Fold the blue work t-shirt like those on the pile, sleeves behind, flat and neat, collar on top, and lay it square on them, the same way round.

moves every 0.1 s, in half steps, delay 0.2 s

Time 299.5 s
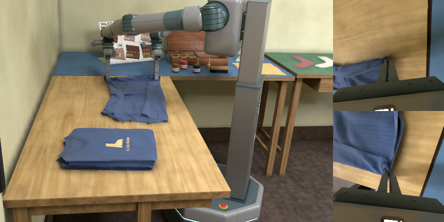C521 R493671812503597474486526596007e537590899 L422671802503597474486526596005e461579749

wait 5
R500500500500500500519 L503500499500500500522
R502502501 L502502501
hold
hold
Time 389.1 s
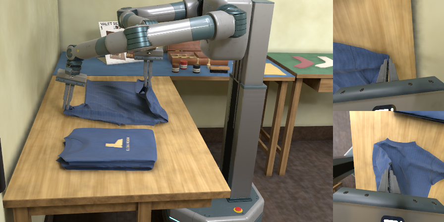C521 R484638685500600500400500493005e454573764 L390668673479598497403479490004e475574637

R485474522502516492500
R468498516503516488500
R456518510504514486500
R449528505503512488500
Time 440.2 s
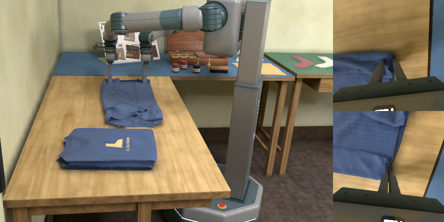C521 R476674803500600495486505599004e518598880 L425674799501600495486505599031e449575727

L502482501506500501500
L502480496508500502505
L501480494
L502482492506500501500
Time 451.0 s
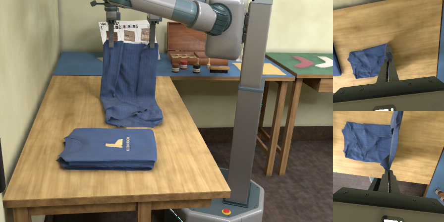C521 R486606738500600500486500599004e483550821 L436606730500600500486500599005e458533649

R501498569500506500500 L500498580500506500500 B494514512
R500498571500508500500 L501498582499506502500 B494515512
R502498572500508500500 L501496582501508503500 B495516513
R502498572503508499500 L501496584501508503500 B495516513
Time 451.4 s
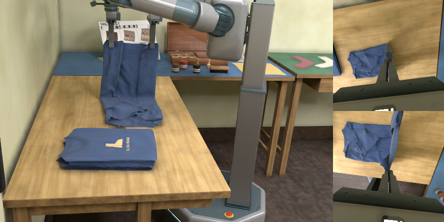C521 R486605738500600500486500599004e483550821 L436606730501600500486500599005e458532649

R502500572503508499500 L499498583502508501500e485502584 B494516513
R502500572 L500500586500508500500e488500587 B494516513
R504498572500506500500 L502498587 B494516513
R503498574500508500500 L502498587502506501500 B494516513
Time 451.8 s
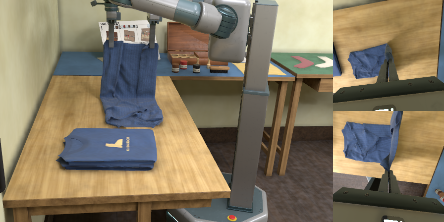C521 R486606738500600500486500599004e484551821 L436606730500600500486500599005e459532649

R503498574500508500500 L502498587502506501500 B494516514
R502498572500508500500 L500498586502508501500 B494516514
R500498571502508501500 L501498584502508501500 B494516513
R501498569502508501500 L501498582502508501500e497504587 B494515512
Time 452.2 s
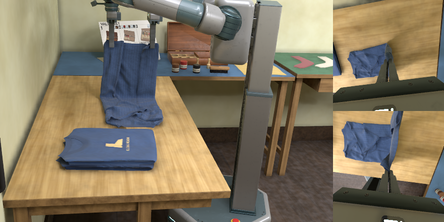C521 R486606738500600500486500599004e486552821 L436605730500600500485500599005e462532649

R501498569 L501498582500508500500 B495515512
R504498568500506500500 L500498580 B495515513
R502498567500506500500 L501498578500506500500 B495515512
R502498563500508500500 L501498573502506501500 B495514511
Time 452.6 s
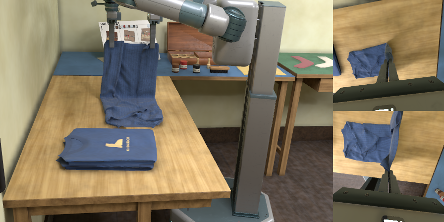C521 R487606738500600500486500599004e488553821 L436605731500600500486500599005e465533651

R503498561 L502498572502506501500 B495513511
R502498558502506501500 L501498569501506503500 B495513511
R501498555502506501500 L500498566501506503500e507508574 B495512510
R502498552 L500498562501506503500e508508572 B496511510
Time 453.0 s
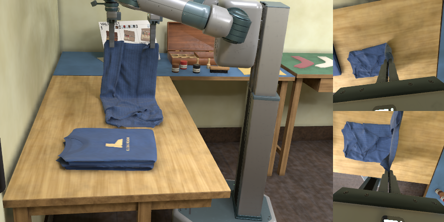C521 R487606739500600500486500599004e492554821 L436605731501600500486500599005e469534652

R501498549500506500500 L500498557502506501500e508510568 B496511509
R501498545 L502498554e509508566 B496511508
R501498540501506498500 L501498549500504500500e511512562 B497510508
R503498537 L501496545e511512558 B497508508
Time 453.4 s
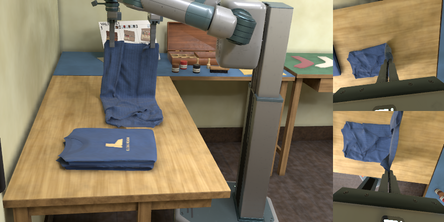C521 R487606739499600500486500599004e496554821 L436606732500600500486500599005e473535654

R502498534502504501500 L501498540502504501500e508510554 B497507506
R503498532 L502498538e509510548 B498507505
R503498528500504500500 L503498532502504501500 B498506505
R501498521 L502498525 B498505504
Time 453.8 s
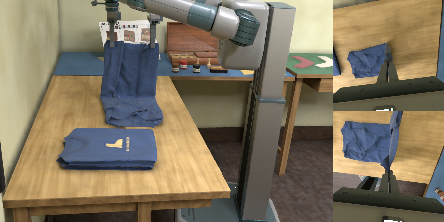C521 R487606739500600500486500599004e499555821 L436606732500600500486500599005e476536657

R501498516 L501498521 B498504503
R502498514 L503498517500502500500 B499503503
R502498510 L501498512 B499502502
R502498505
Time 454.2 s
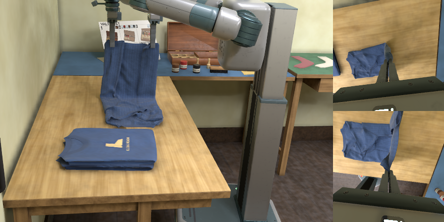C521 R487606740500600500487500599004e501555821 L437606733500600500487500599005e479537658

hold
L503498499
hold
hold
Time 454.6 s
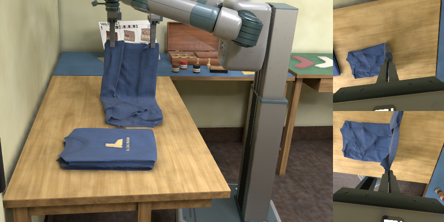C521 R487606741500600500486500599004e502555821 L436606734500600500487500599005e480538660

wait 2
R502492490 L502492490
R501486483 L502486481
R503480470 L500478467
R504476458 L501474456
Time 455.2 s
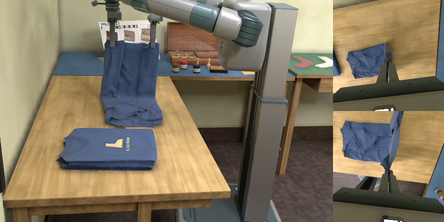C521 R487605740500600500486500599004e502555821 L436605733500600500487500599005e480538660

R505476443502500501500e466458454 L502476444502498501500
R507482433504500502500e461450442 L505482432504498500500
R510496427508498502500 L508496426506500501500
R512508426510498502500 L511508424511500501500e486502398
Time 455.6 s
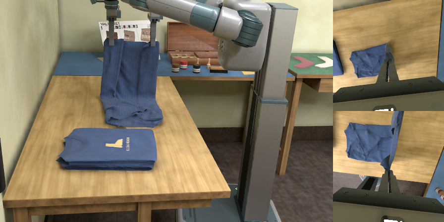C521 R487602734500600501487499599004e497552816 L436602727500600500486499599005e478535653

R511520428511500501500 L512520426513500501500e487510395
R511530430513500501500 L513528429513500501500e491514396
R512534433513500501500 L513534433513500501500
R513538433512500503500 L511538434513500501500
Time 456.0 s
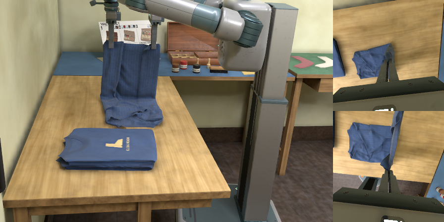C521 R488604722499600506486494599004e489546803 L437604715499600506486494599005e476535637

R513538433512500503500e463484408 L511538434513500501500
R511540434512500503500e468480408 L512540433513500501500
R511540434510500502500e472484408 L512540433513500501500
R510542436510500502500e473504406 L512542435511500501500
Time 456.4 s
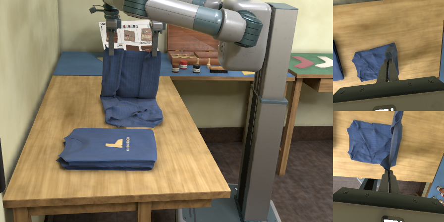C521 R490610712498599513486487598004e482546788 L439610705498599513486487598005e476538620

R512544437510500502500 L512544437511500501500
R511546439510500502500 L510546441511500501500
R512548442508500502500 L510548441511500501500
R511550443508500502500 L509550442511500501500
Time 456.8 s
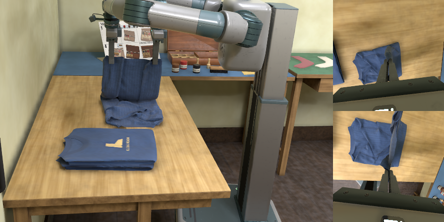C521 R491617701497598519486481597004e478545773 L440617694497598519486481597005e477543606

R511552443508500502500 L511550443511500501500
R510552445510500502500 L512552446510500502500e522536433
R509554447510500502500 L511552448510500502500e522536438
R510556450511500501500 L510556450510500502500
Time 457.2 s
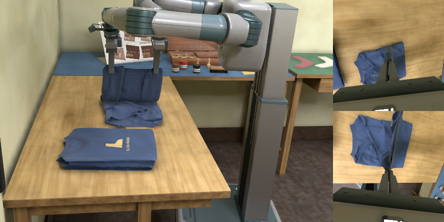C521 R493626692497597524487476596004e475550759 L442626685497597525487475596005e480550593

R509556453510500502500 L509556451511500501500
R509560453510500502500 L509560453511500501500
R508560455510500502500 L508560455511500501500
R509560458510500502500 L507560457510500502500
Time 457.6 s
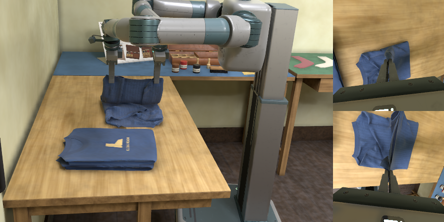C521 R494635683496595530487470594004e474555745 L443635676496595530487470594005e484556583

R509562458510500502500 L508560460510500502500
R508562460510498502500 L510562460510500502500
R508564460510498502500 L508564460510500502500e530546459
R507562461510500502500 L507562461513500501500e532546460
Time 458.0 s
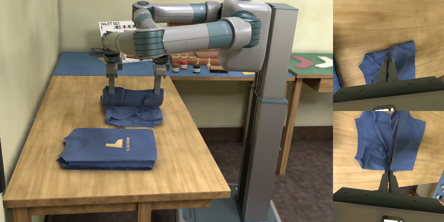C521 R495645676496593536487464592004e475562733 L444645669495593535487464593005e488564574

R507558466510500502500 L507558466511500501500e529542465
R506552472508500502500 L507552470510500502500e523536473
R506542478 L506540478e517528482
R505530485504500502500 L505530485505498503500
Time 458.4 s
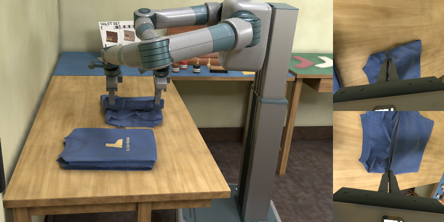C521 R496655670495591541487458590004e478569722 L445655663495591541488459590005e493571567

L503516493
R504508497
L503502499500500500500
hold
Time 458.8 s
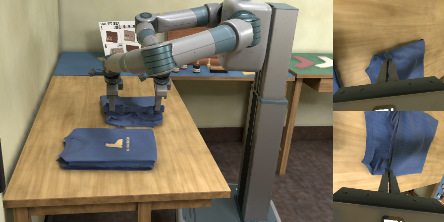C521 R496660667494590543488456589004e480573716 L445660660493590544487456589005e496575564

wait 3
R502498501 L502498501
R502502496 L504502497
R504508491 L504508491
R504512486 L504512486
R504516486 L504514486
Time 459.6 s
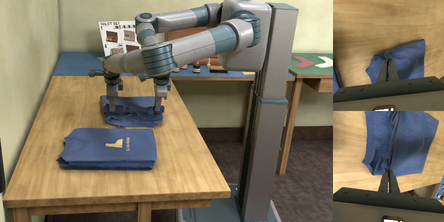C521 R496661667494590543488456589004e480574716 L445661659494590543487456589005e497575564

R504516486 L504516486
R503518488 L503516488
R503518488 L503518488
R504518491 L504518491
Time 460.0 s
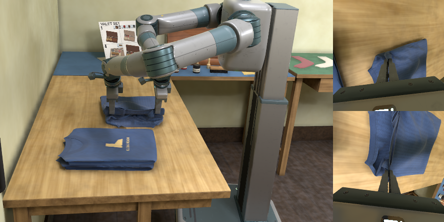C521 R497663664494590543488456589004e481576713 L446663657494590543488456589005e498577563

R503512493 L503512493
hold
hold
hold
